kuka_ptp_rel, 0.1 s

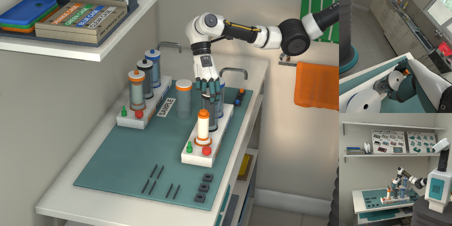R joints 43 23 64 55 -106 -79, 539 -321 986, 0 -1 -100, 16 99 -1, 51, tips 15 15 124, 24 80 125, 6 80 125, -10 40 64, -21 39 58. Torso joints 456. Base. Camera 1284 1123 1889, -33 -79 -51, -92 39 -1

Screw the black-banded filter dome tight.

PTP_REL {A1 -4.41, A2 0.69, A3 6.52, A4 -2.09, A5 5.40, A6 11.40}
GRIP(35.6)
SET_ring({ring_x 0.0, ring_y 0.0, ring_z -1.2})
